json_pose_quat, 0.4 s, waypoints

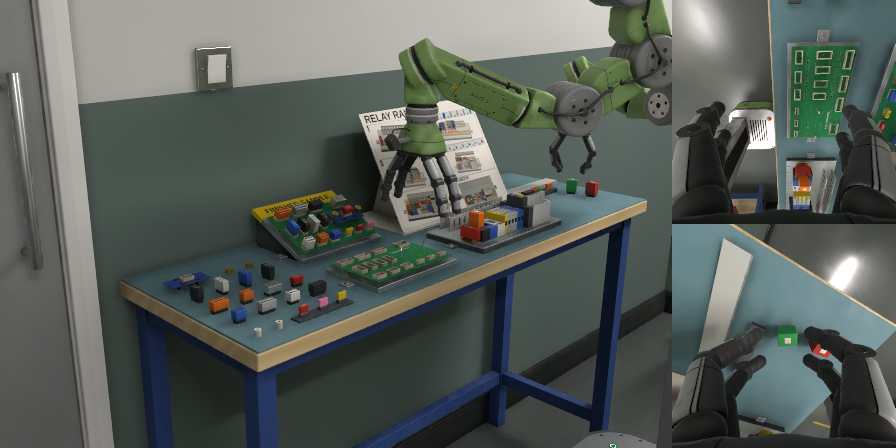R 424 -297 74, 0 2 -100, -88 -47 -1, 45, tips 18 -30 147, 18 30 146, -18 31 147, -18 -30 147. L 280 518 164, 0 0 -100, 100 -4 0, 126, tips 18 74 147, 18 -74 147, -18 -74 147, -18 74 147. Base. Camera -622 1595 545, 69 -66 -29, -69 -72 -1
{"right": {"position": [0.424, -0.297, 0.074], "rotation": [0.007, -0.857, 0.515, 0.006], "gripper": 0.045, "thumb": [0.018, -0.030, 0.147], "index": [0.018, 0.030, 0.146], "middle": [-0.018, 0.031, 0.147], "ring": [-0.018, -0.030, 0.147]}, "left": {"position": [0.280, 0.518, 0.164], "rotation": [0.001, 0.723, 0.691, 0.001], "gripper": 0.126, "thumb": [0.018, 0.074, 0.147], "index": [0.018, -0.074, 0.147], "middle": [-0.018, -0.074, 0.147], "ring": [-0.018, 0.074, 0.147]}, "base": [0.000, 0.000, 0.000]}

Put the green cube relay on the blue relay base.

{"right": {"position": [0.426, -0.313, 0.069], "rotation": [0.003, -0.860, 0.510, 0.003], "index": [0.018, 0.031, 0.146], "ring": [-0.018, -0.031, 0.147]}, "left": {"position": [0.279, 0.518, 0.164]}}
